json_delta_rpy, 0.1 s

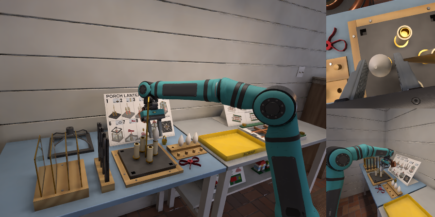R 695 177 146, -47 12 -87, 24 97 0, 41. Base. Camera 78 728 555, 69 -65 -31, -67 -74 7

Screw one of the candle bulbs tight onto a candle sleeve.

{"arm": {"position": {"x": -0.6, "y": 0.0, "z": 0.0}, "rotation": {"roll": 0.0, "pitch": -0.1, "yaw": -9.1}, "grip": 0.24}, "base": {"forward": -0.1, "left": 0.0, "turn_left": -0.1}}
